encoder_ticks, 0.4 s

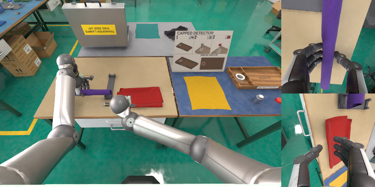R joints 31 3 -69 95 35 -92 34, 532 85 895, 52 1 -86, 86 1 52, 30, tips 0 -25 145, 23 23 147, 0 23 147, -23 23 147. L joints 34 6 11 73 -1 -106 -11, 642 356 893, 3 0 -100, -100 -1 -3, 28, tips 0 24 145, 23 -22 147, 0 -21 147, -23 -21 147. Torso joints 803. Base. Head 0 52. Camera 131 2 1523, 62 0 -79, 0 -100 0
2401,2086,1260,3134,2445,1000,2433,30,0,-25,145,23,23,147,0,23,147,-23,23,147,2436,2120,2169,2877,2039,844,1923,28,0,24,145,23,-22,147,0,-21,147,-23,-21,147,803,0,0,2048,2047,2635

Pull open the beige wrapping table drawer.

2400,2086,1261,3134,2445,1001,2433,30,0,-24,145,23,23,147,0,23,147,-23,23,146,2436,2121,2168,2877,2039,844,1924,13,0,5,138,23,-12,145,0,-10,143,-23,-11,144,804,-9,3,2049,2046,2635
